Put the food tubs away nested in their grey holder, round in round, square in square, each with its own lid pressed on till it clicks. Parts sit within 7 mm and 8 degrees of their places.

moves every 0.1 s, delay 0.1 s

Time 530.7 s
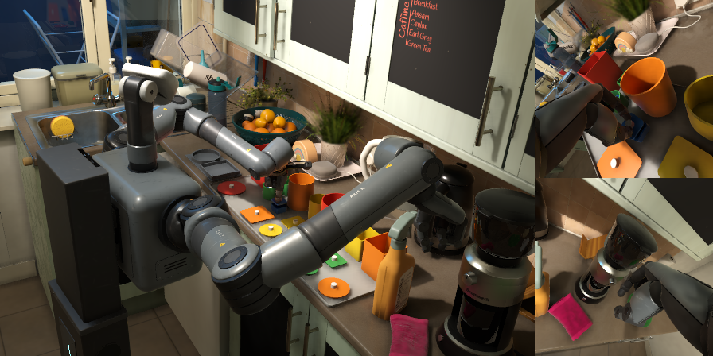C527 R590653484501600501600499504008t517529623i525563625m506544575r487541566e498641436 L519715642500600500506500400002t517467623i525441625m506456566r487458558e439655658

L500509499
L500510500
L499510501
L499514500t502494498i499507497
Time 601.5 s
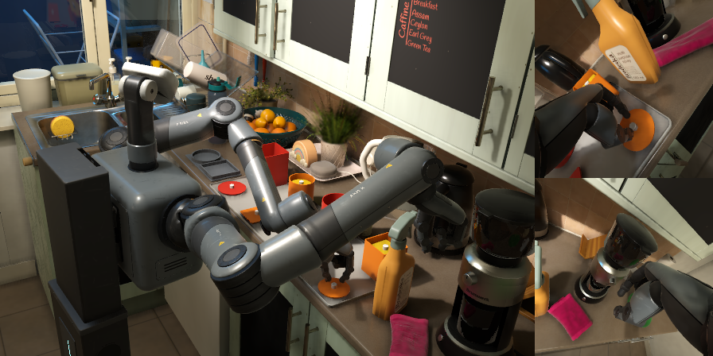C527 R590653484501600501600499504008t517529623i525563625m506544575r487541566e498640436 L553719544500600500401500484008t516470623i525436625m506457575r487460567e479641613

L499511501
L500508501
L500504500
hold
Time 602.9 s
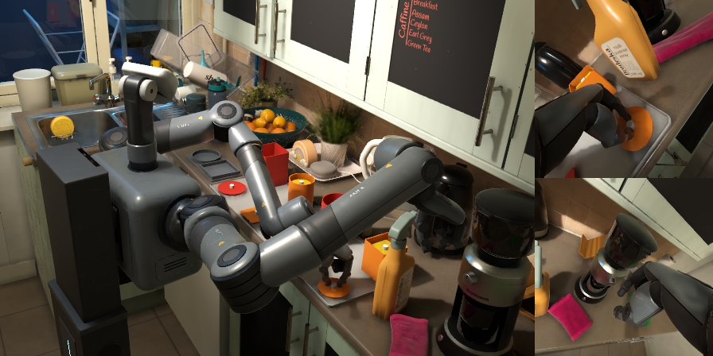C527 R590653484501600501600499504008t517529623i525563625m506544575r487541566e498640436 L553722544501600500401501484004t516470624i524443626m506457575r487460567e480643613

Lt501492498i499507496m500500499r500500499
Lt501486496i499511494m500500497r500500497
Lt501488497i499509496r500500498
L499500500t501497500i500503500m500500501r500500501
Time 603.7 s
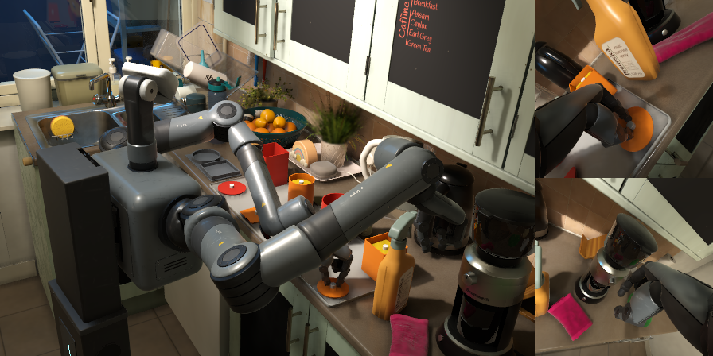C527 R590653484501600501600499504008t517529623i525563625m506544575r487541566e498640436 L553722544500600500401500484005t516471624i524444627m506457574r487460566e480643613

L500493500t500506500i501490501
L499491499i501487499
L498490499t501502500i501490499
Lt500499500i500496498m500500501
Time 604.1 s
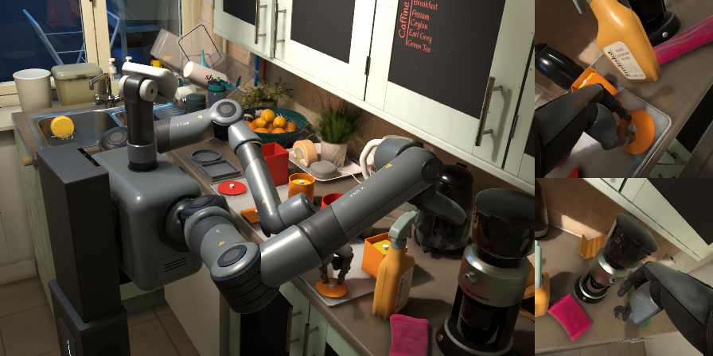C527 R590653484501600501600499504008t517529623i525563625m506544575r487541566e498640436 L552719544500600500401500484014t516477624i525437627m506457574r487460566e479641614

L500499499t500497499i500500499
Lt500496499
L500501500t500495500
hold
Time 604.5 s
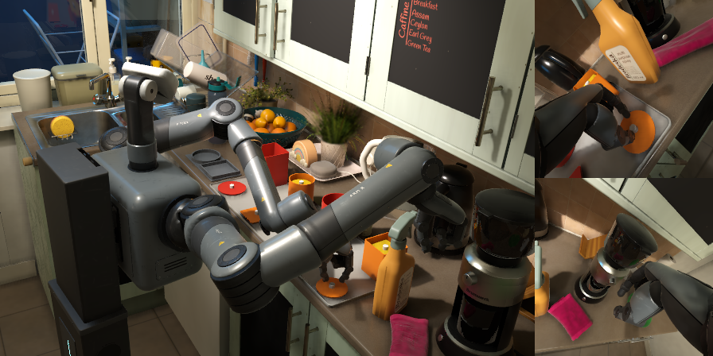C527 R590653484501600501600499504008t517529623i525563625m506544575r487541566e498640436 L552718544500600500401500484011t517474623i525436625m506457575r487460566e479641613

Lt500498500
hold
hold
L497501501e500498499
L496503501e499497500
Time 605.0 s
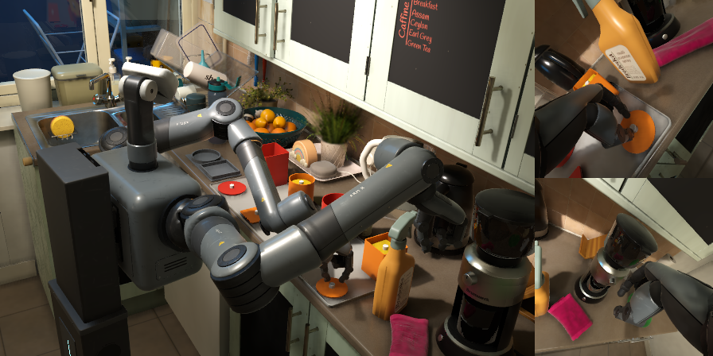C527 R590653484501600501600499504008t517529623i525563625m506544575r487541566e498640436 L552718544500600500401500484009t517471624i525436625m506457575r487460566e479640614

L497506501
L498509501
L499510500
L500508500
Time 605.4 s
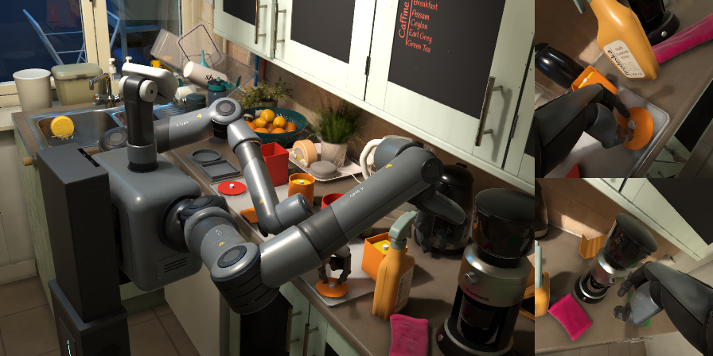C527 R590653484501600501600499504008t517529623i525563625m506544575r487541566e498640436 L551721544500600500401500484009t517471624i525436625m506457575r487460566e479642614

L500504500
hold
hold
hold
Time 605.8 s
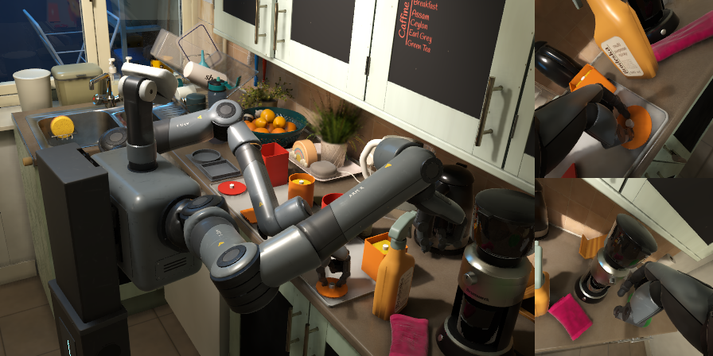C527 R589653484501600501600499504008t517529623i525563625m506544575r487541566e498640436 L551722544501600500401501484009t517471623i525436625m506457575r487460566e479642614

L500502500t500496500i499505500
L500500500
Lt500495500i499506500
Lt500501500i499506500
Li499507500
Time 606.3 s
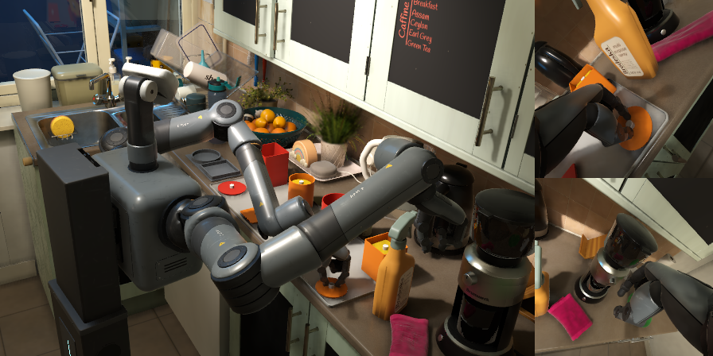C527 R590653484501600501600499504008t517529623i525563625m506544575r487541566e498640436 L551722544501600500401501484004t516469624i525441626m506457575r487460566e479642614

Li499508499
Lt501493499i500505498m500500499
Lt501487497i499508496m500500497r500500498
Lt502483495i499512494r500500497
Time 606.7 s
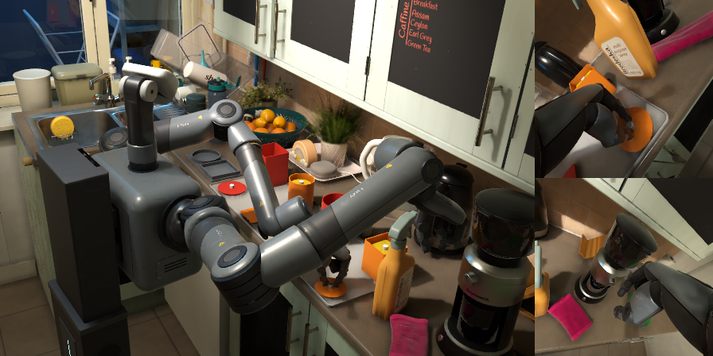C527 R590653484501600501600499504008t517529623i525563625m506544575r487541566e498640436 L551722544501600500401501484002t516469624i524444625m506457574r487460566e479642614

Lm500500497r500500497
L500499501t502492498i499507497m500500497r500500497
L500488503t503495499i500506498m500500497r500500497
L499476505m500500497r500500497
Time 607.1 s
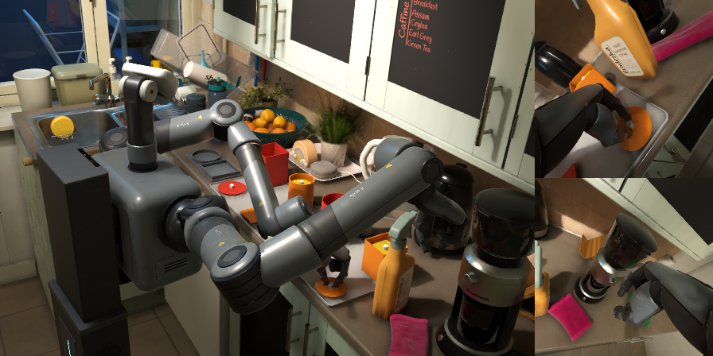C527 R590653484500600501600499504008t517529623i525563625m506544575r487541566e498640436 L551720545500600500401500484001t515468623i524443625m506456570r487460562e479641614

L498469510m500500497e491481509
L497468515m500500497r500499498e488480513
L496467521e486482517
L496468526e483483520
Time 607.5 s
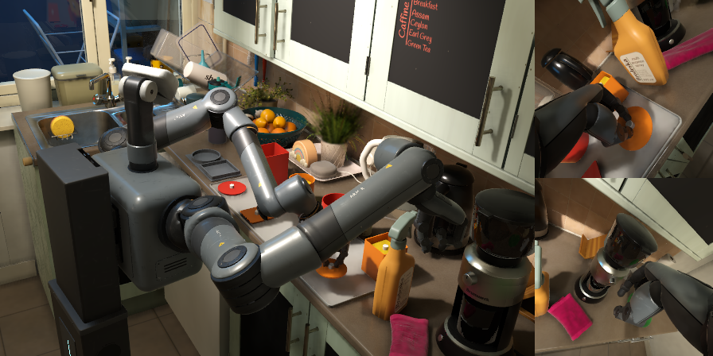C527 R590653484501600501600499504008t517529623i525563625m506544575r487541566e498640436 L550706551501600500401501484002t516468623i524443625m506456566r487459559e474633620

L496470533e480484523
L495472537e477486525
L493474543e473488527
L492478547
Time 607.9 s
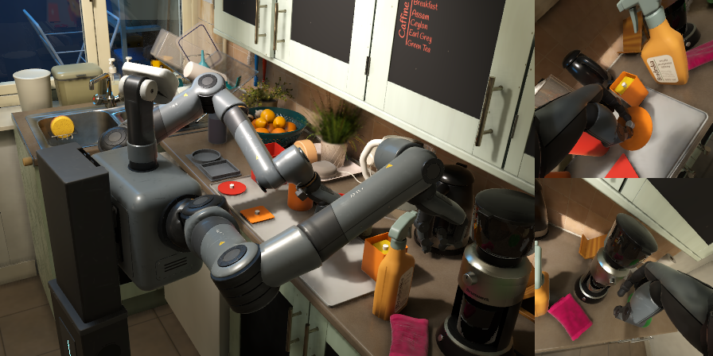C527 R590653484500600501600499504008t517529623i525563625m506544575r487541566e498640436 L548694567501600500401501484002t516468623i524443625m506456566r487459559e464627632

L492484552
L492490554
L492493555e467499524
L492494554t501493498m500499500r500499500
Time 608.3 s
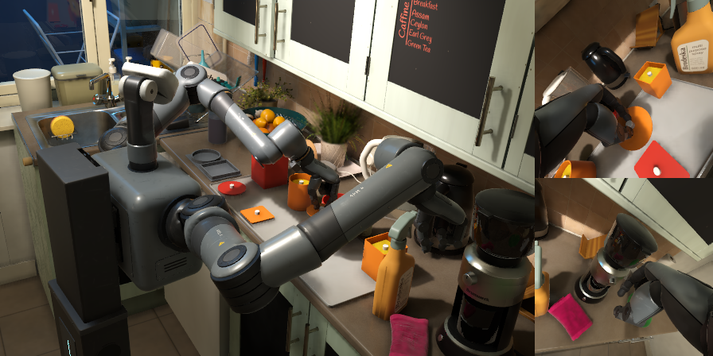C527 R590653484500600501600499504008t517529623i525563625m506544575r487541566e498640436 L546689591501600500401501484002t516468623i524443625m506456566r487459559e450626644

L492495554t501494499m500499499
L491498554t501493498i499508497r500499499
L491500555t502491498i499509497m500500499e471504514
L492501556t502490497i499510496m500500499r500500498e473503511
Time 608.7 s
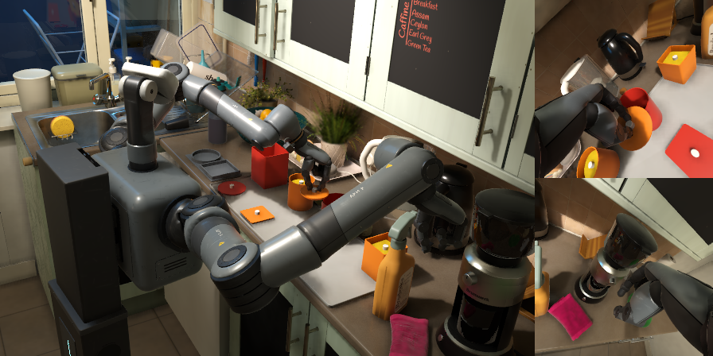C527 R590653484501600501600499504008t517529623i525563625m506544575r487541566e498640436 L542687615500600500401500484002t516468623i524443625m506456565r487458558e436628652

L492502554t503489497i499512496m500500499
L492502554t503488496i499513495
L493504550t503487496m500499499r500499500
L493506546
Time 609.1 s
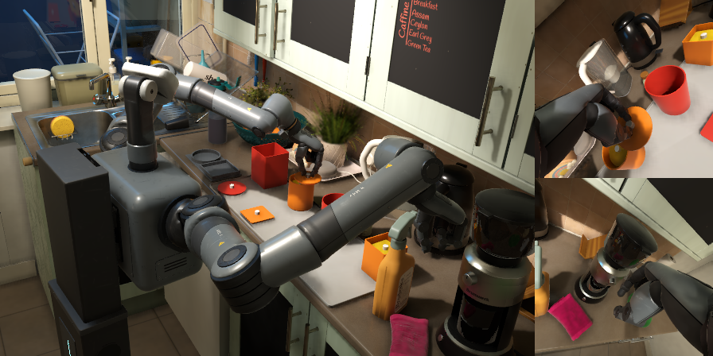C527 R590653484501600501600499504008t517529623i525563625m506544575r487541566e498640436 L540688638500600500401500484001t515467623i524444625m506455564r486458557e427631656

L494508538m500500499
L496509530i499513494e494503502
L497512520
L498512511t503491498i499509497
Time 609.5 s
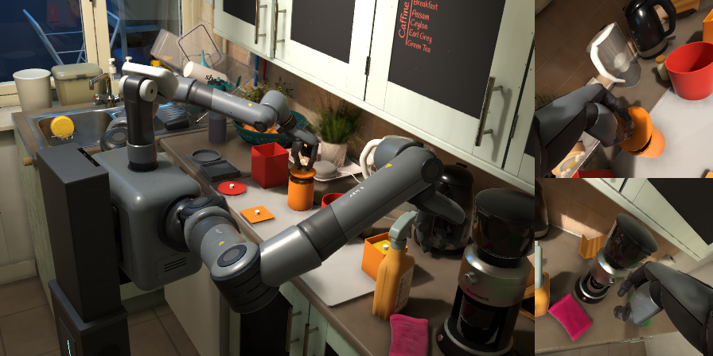C527 R590653484501600501600499504008t517529623i525563625m506544575r487541566e498640436 L538693652500600500401500484001t515467623i524444625m506455563r486457557e424634658

L499509505t504493498i500508497r500500499
Lt504495499i500506498m500500501r500501500
L500501500m500500502r500501501
Lt502494499
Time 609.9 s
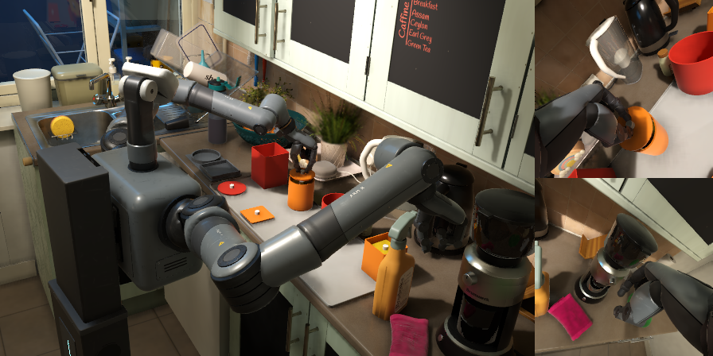C527 R590653484501600501600499504008t517529623i525563625m506544575r487541566e498640436 L538695653500600501401500484003t517468623i524443625m506455564r486458557e424635658

Lr500500501
hold
hold
L499504499
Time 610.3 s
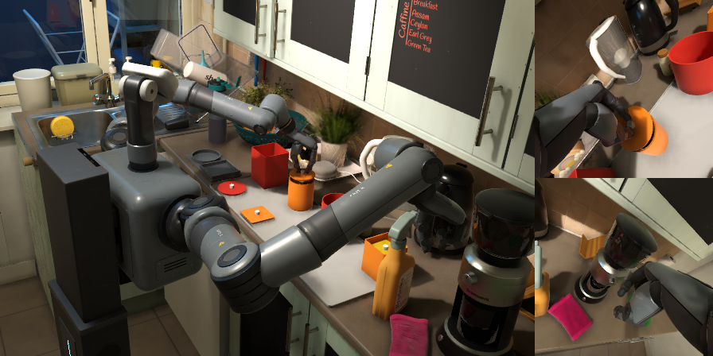C527 R590653484501600501600499504008t517529623i525563625m506544575r487541566e498640436 L538695653500600501401500484003t517468624i524443625m506455565r487458558e424635658

L499508499
L499509500
L500509500
L500510500
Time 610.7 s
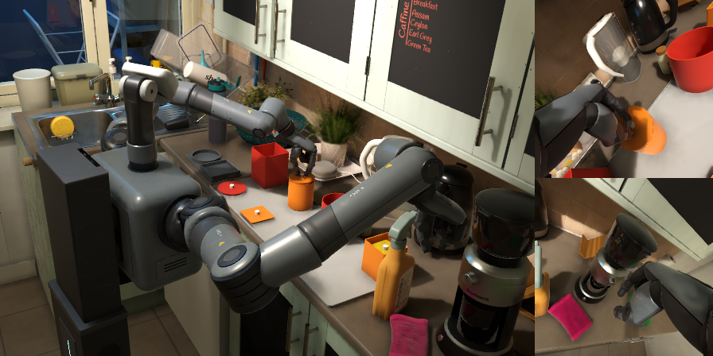C527 R590653484501600501600499504008t517529623i525563625m506544575r487541566e498640436 L538699653500600501401500484003t517468624i524443625m506455565r487458558e424636659

L500511500
L500515500t501492498i499507498
L500519500t501491497i499509497
Lt502490497i499511496m500500499r500500499
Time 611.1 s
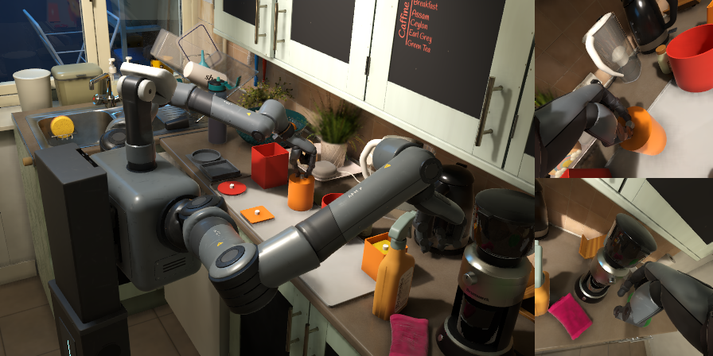C527 R589653483501600501600499504008t517529623i525563625m506544575r487541566e498640436 L538699653501600501401501484002t516468623i524443625m506455565r487458558e424637659

R503501502 L500519500t502488497i499512495
Lt502487497i499513495
Lt502486496m500500499
L499518501i499513495
L499511501
L500505501
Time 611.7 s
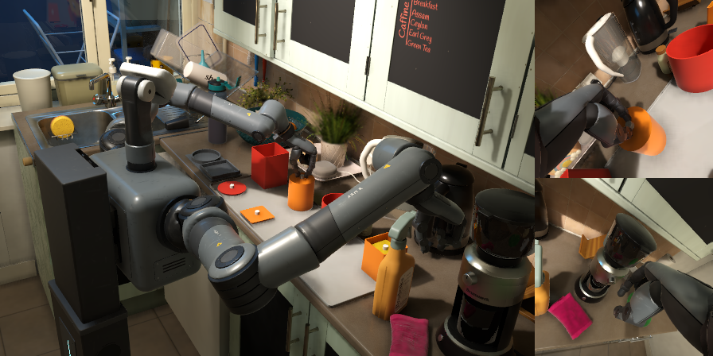C527 R589653483501600501600499504008t517529623i525563625m506544575r487541566e498640436 L538699653501600501401501484002t515468623i524444625m506455564r486458557e424637659

L500502501
L499499500
L499491499
L501482497t503489497i499511496e500490497
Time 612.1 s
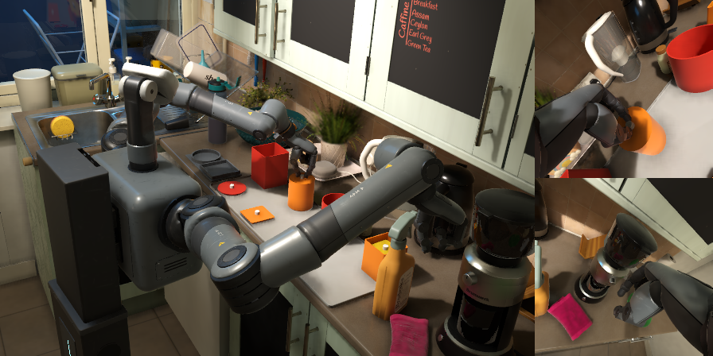C527 R590653484501600501600499504008t517529623i525563625m506544575r487541566e498640436 L538699653500600500401500484001t515467623i524444625m506455563r486458557e424636659

L503475495t504491498i499510496
R500500500 L505472492t504495499i500506498
L506471488t503494499m500500501
L508472486t502492498i499508497
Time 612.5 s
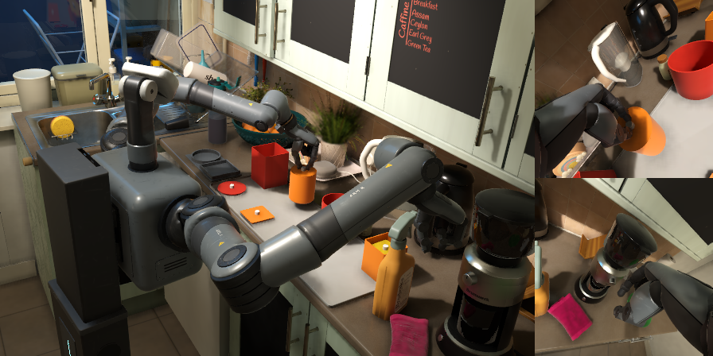C527 R590653484501600501600499504008t517529623i525563625m506544575r487541566e498640436 L539688650500600501401500484003t516468623i524444625m506455563r486458557e425632657

L509472483t502490497i499509496
L510472480t502489497i499511496
L512473477t503487497i499512496m500500499e514487491
L514474475t503487496i499513495e516486489
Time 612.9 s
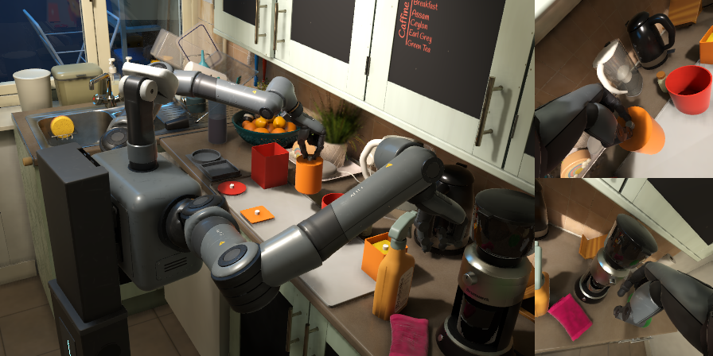C527 R590653484501600501600499504008t517529623i525563625m506544575r487541566e498640436 L543676642500600501401500484002t515468623i524444625m506455564r486458557e430627654

L515476472e518488489
L516479471e519490489
L516482471e520491488
L516485471e520492487
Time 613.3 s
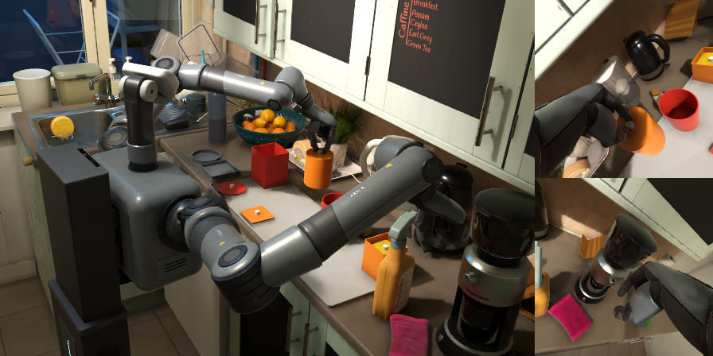C527 R590653484501600501600499504008t517529623i525563625m506544575r487541566e498640436 L550666630500600501401500484001t515468623i524445625m506455563r486458557e438622649

L516489471e519494487
L515493471e519495487
L514496473e518496488
L513498476e516497489
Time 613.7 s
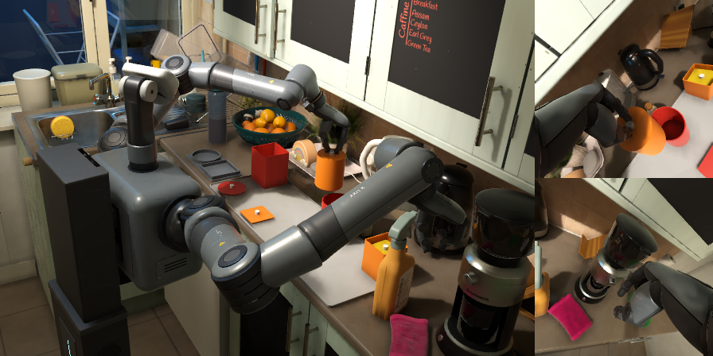C527 R590653484501600501600499504008t517529623i525563625m506544575r487541566e498640436 L556662617500600501401500484001t514468623i524445625m506455563r486458557e446620643

L511501480e514499490
L508504485e511501493
L505507490e507502496
L503509494e504502498
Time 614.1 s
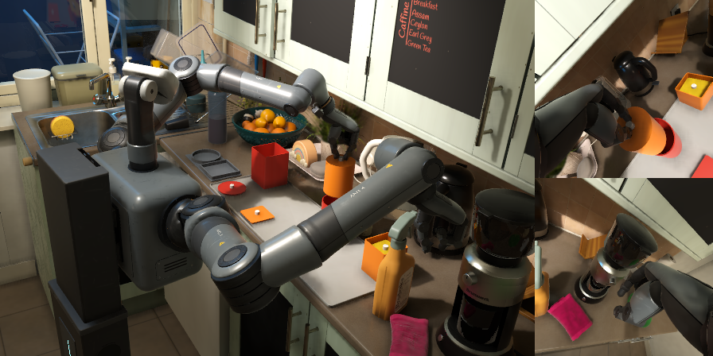C527 R590653484501600501600499504008t517529623i525563625m506544575r487541566e498640436 L561664608500600501401500484001t514468623i524445625m506455563r486458557e451620639

L501507497
hold
L499501500
hold
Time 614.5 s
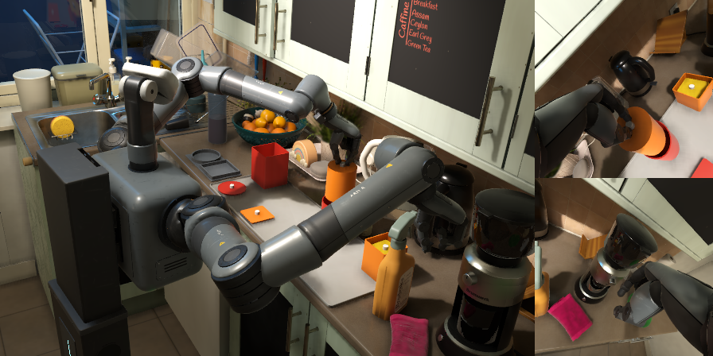C527 R590653484501600501600499504008t517529623i525563625m506544575r487541566e498640436 L561666607500600501401500484001t514468623i524445625m506455563r486458557e452621639

hold
Lt505487496
hold
hold
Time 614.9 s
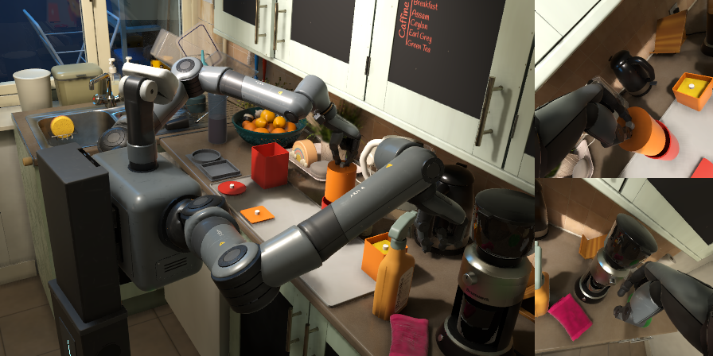C527 R590653484501600501600499504008t517529623i525563625m506544575r487541566e498640436 L561666607500600501401500484001t515468623i524445625m506455563r486458557e452621639

hold
hold
L500500500
L500501499
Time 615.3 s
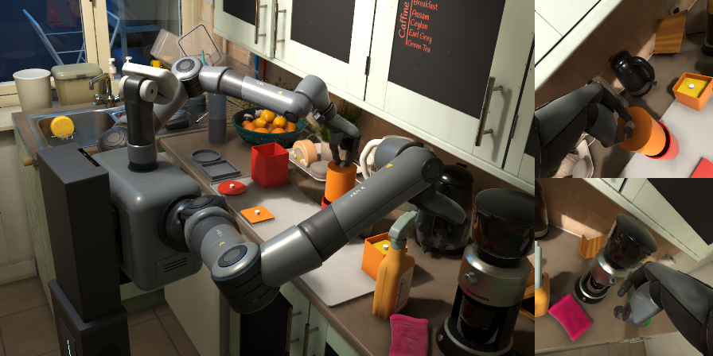C527 R590653484501600501600499504008t517529623i525563625m506544575r487541566e498640436 L561666607500600501401500484002t515468623i524444625m506455563r486458557e452621639

L500502499
L500502499
L500502499
L500504498
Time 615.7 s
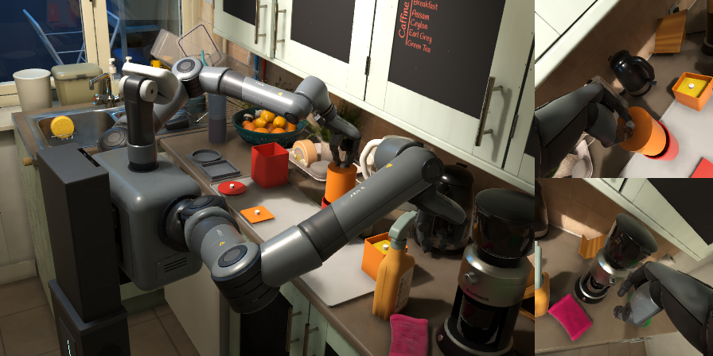C527 R590653484501600501600499504008t517529623i525563625m506544575r487541566e498640436 L561667607500600501401500484002t515468623i524444625m506455563r486458557e452621639

L500510499
L500516500
L499525500
L499534500
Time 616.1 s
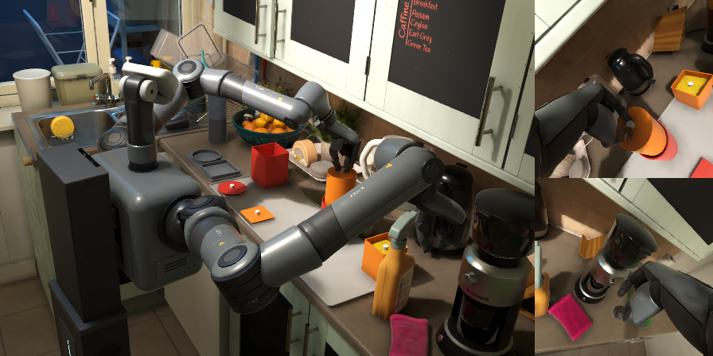C527 R590653484501600501600499504008t517529623i525563625m506544575r487541566e498640436 L561673607500600501401500484002t515468623i524444625m506455563r486458557e453624641

L499539500e504511504
L500540500e505512503
L500536501e505513503
L499531501
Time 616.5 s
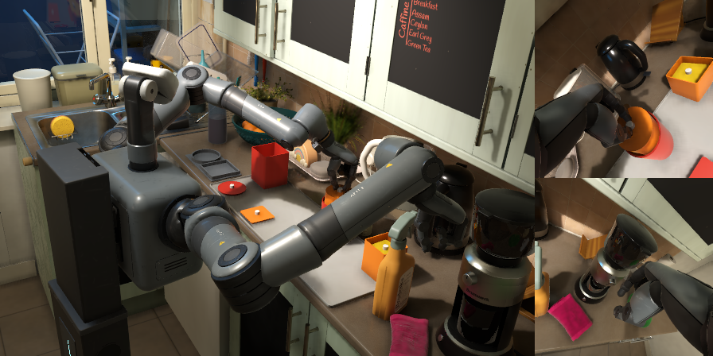C527 R590653484501600501600499504008t517529623i525563625m506544575r487541566e498640436 L561690607500600501401500484002t515468623i524444625m506455563r486458557e455629642

L499521500
L499512500
L500505500
hold
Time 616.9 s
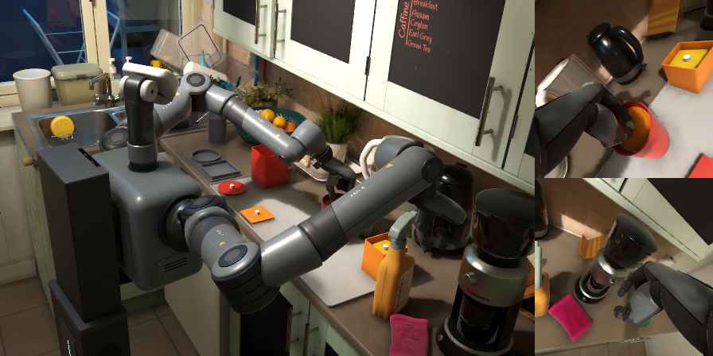C527 R590653484501600501600499504008t517529623i525563625m506544575r487541566e498640436 L561698607500600501401500484002t515468623i524444625m506455563r486458557e455632643

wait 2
Lt502493499i500507498
Lt500499500i500500501
L500499500t500501500i500499500
L500498500t500501499i500499499
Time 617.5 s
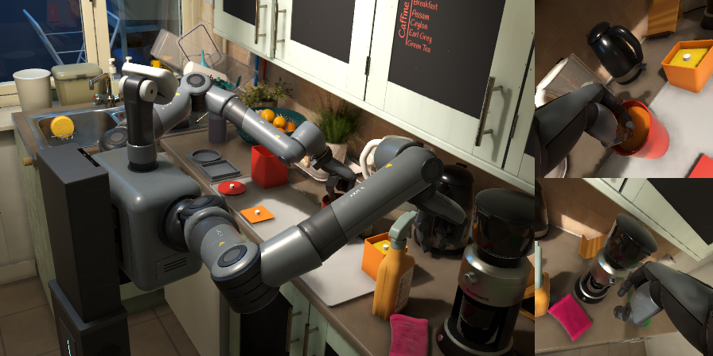C527 R590653484501600501600499504008t517529623i525563625m506544575r487541566e498640436 L561698607500600501401500484004t515469624i524443626m506455563r486458557e456632643

R500500500 L500492500t500502500i500498499
L499484501t500502500i500497500
L496481502t501503500i501493500m500501503r500501502
L492483503500501500500t502501500m500501507r500501505
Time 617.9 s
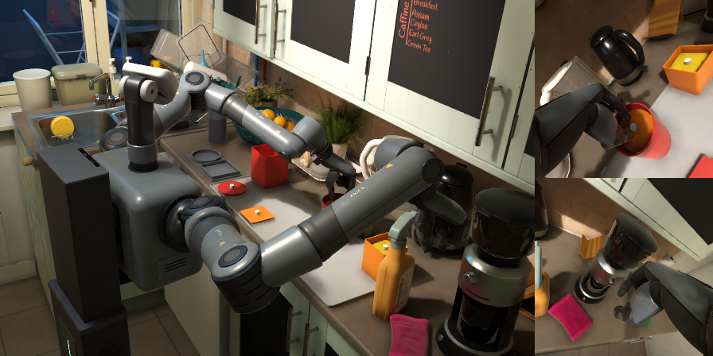C527 R590653484501600501600499504008t517529623i525563625m506544575r487541566e498640436 L561693607500600500401500484008t515472623i525439625m506455564r487458557e454630643

L485488506500502500500i500497500m500502507r500502506
L478494509500503500500t501499500m500500506r500501506e479492510
L470500513500504500500m500500505r500501505
L464504515500505500500r500500503
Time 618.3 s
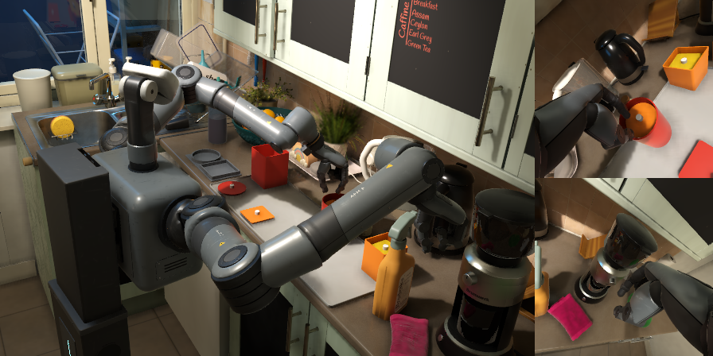C527 R590653484500600501600500504008t517529623i525563625m506544575r487541566e498640436 L554689610501600501401501488009t516471623i525436625m506457572r487460564e448628646

L458511518499505501500
L455515519499506501500r500500501
L453519520500506500500e453505514
L453522520500506500500
